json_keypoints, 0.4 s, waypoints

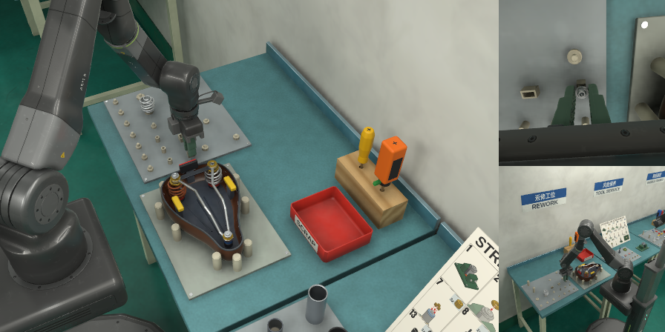R 456 247 27, 0 -1 -100, 0 -100 1, 16. Base. Camera 145 -737 1002, 31 63 -72, 89 -45 -1
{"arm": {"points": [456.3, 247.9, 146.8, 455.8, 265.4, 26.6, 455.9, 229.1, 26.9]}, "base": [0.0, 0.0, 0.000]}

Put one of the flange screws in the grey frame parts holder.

{"arm": {"points": [455.5, 247.7, 141.8, 455.5, 262.4, 21.8, 455.6, 232.5, 21.8]}, "base": [-0.1, -0.2, 0.000]}
